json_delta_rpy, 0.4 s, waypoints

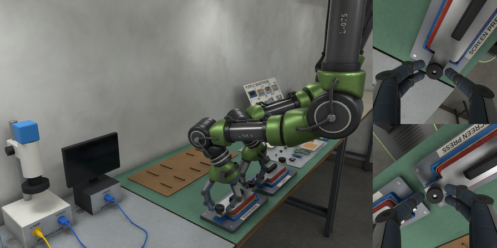R 336 50 61, 1 4 -100, 43 90 4, 35, tips 0 -27 145, 12 25 146, -12 25 146. L 332 246 62, 8 4 -100, -91 -40 -9, 35, tips 0 27 145, 12 -26 146, -12 -25 146. Base. Camera -114 898 569, 63 -71 -30, -75 -66 -1

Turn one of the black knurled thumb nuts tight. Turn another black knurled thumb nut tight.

{"right": {"position": {"x": -0.4, "y": -1.0, "z": 0.6}, "rotation": {"roll": -0.5, "pitch": 0.2, "yaw": 39.6}, "thumb": {"thumb_x": 0.0, "thumb_y": -0.5, "thumb_z": -0.8}, "index": {"index_x": 0.0, "index_y": 0.1, "index_z": -0.1}, "middle": {"middle_x": 0.0, "middle_y": 0.1, "middle_z": -0.1}}, "left": {"position": {"x": -0.2, "y": -1.0, "z": 0.3}, "rotation": {"roll": -0.5, "pitch": 1.4, "yaw": 39.6}, "thumb": {"thumb_x": 0.0, "thumb_y": -0.1, "thumb_z": 0.0}, "index": {"index_x": 0.0, "index_y": 0.7, "index_z": -0.1}, "middle": {"middle_x": 0.0, "middle_y": 0.6, "middle_z": -0.1}}, "base": {"forward": 0.0, "left": -0.1, "turn_left": 0.0}}
